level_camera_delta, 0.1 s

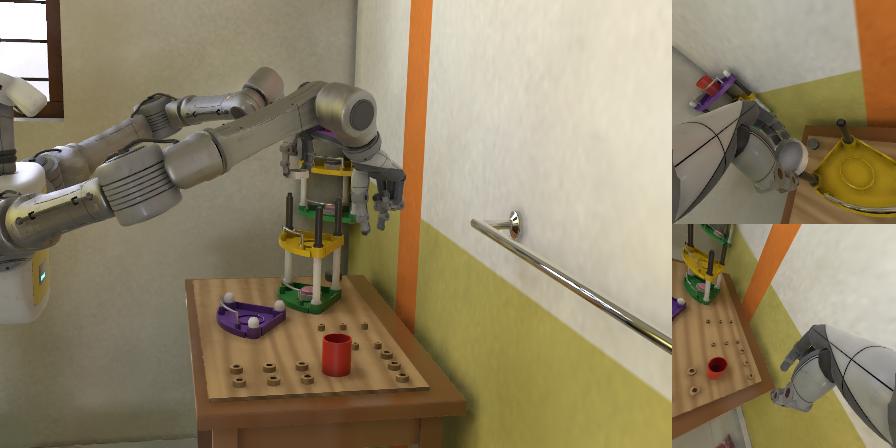R 76 322 1445, 0 100 0, 62 0 78, 17, tips 15 27 134, 17 75 135, 7 47 80, -11 43 71. L -87 334 2100, 0 100 0, -61 0 -79, 53, tips 13 -16 134, 25 -85 136, 7 -84 136, -11 -44 67. Base. Camera 663, 1 22 98, 100 -3 0

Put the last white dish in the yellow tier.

R500500500500500500499t500501500i500500500m500500500r500501499 L526547457501496500485t500497500i500502500m500501500r500500501
